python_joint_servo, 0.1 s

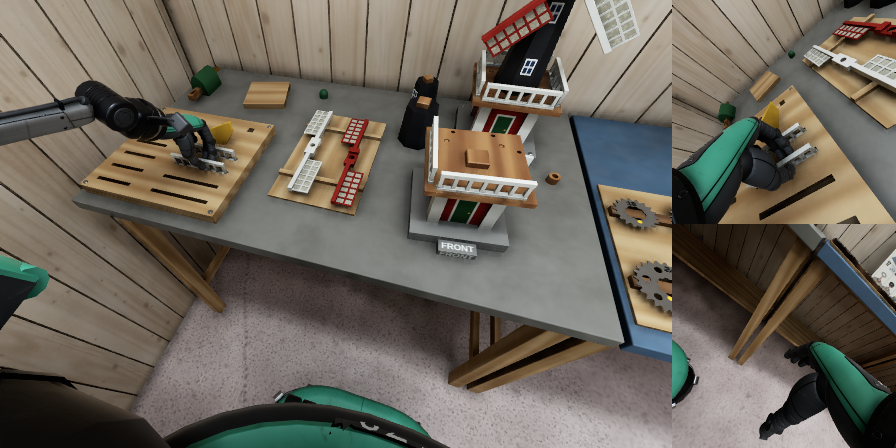R joints -54 5 40 109 78 -41 -63, 115 -449 669, 1 1 -100, 100 0 1, 96, tips 15 -12 123, 21 106 124, 4 106 125, -13 107 122, -28 104 102. L joints 68 86 -80 97 73 -36 21, 502 460 874, 1 0 -100, -100 -1 -1, 12, tips 15 -33 125, 24 -60 126, 6 -61 125, -10 -40 66, -21 -39 59. Torso joints 270. Base. Head 17 49. Camera 115 23 1315, 55 19 -81, 29 -96 -3
right.servo_j([-0.935, 0.091, 0.705, 1.899, 1.364, -0.717, -1.107])
right.gripper.move(0.096)
right.move_thumb(0.015, -0.012, 0.123)
right.move_index(0.021, 0.106, 0.124)
right.move_middle(0.004, 0.106, 0.125)
right.move_ring(-0.013, 0.107, 0.122)
right.move_little(-0.028, 0.104, 0.102)
left.servo_j([1.178, 1.496, -1.399, 1.696, 1.269, -0.632, 0.358])
left.gripper.move(0.012)
left.move_thumb(0.015, -0.033, 0.125)
left.move_index(0.024, -0.060, 0.126)
left.move_middle(0.006, -0.061, 0.125)
left.move_ring(-0.010, -0.040, 0.066)
left.move_little(-0.021, -0.039, 0.059)
torso.move(0.270)
base.move(0.000, 0.000, 0.000)
head.move(0.300, 0.852)

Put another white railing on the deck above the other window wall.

left.gripper.move(0.004)
left.move_thumb(0.015, -0.038, 0.125)
left.move_index(0.024, -0.054, 0.126)
left.move_middle(0.006, -0.056, 0.125)
left.move_ring(-0.010, -0.041, 0.065)
head.move(0.298, 0.850)
